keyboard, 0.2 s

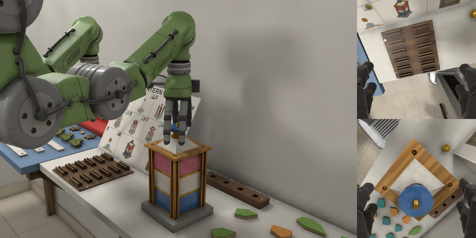R 3 317 899, 1 100 -2, 14 2 99, 126, tips 18 -73 147, 18 73 147, -18 74 146, -18 -74 146. L -276 338 1139, 0 100 0, 46 0 -89, 126, tips 18 74 147, 18 -74 147, -18 -74 147, -18 74 147. Base. Camera 561, 0 30 95, 100 -1 0

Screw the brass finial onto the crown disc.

R> r13 x16 thumb 0 10 0 index 0 -9 0 middle 0 -9 0 ring 0 9 0
